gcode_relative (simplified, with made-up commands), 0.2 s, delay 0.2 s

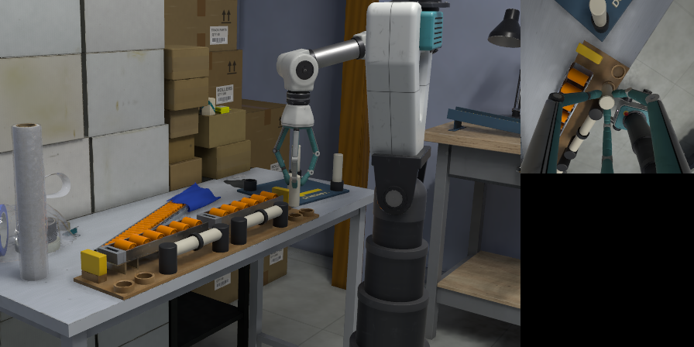R 327 -339 856, 0 0 -100, -97 26 0, 22, tips 0 -18 198, 14 8 199, -16 9 199. Base. Camera -218 1335 1307, 35 -91 -24, -93 -36 2

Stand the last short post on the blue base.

G91 G1 X31.7 Y-32.7 Z4.7 A0.0 B0.0 C0.0 S7.6
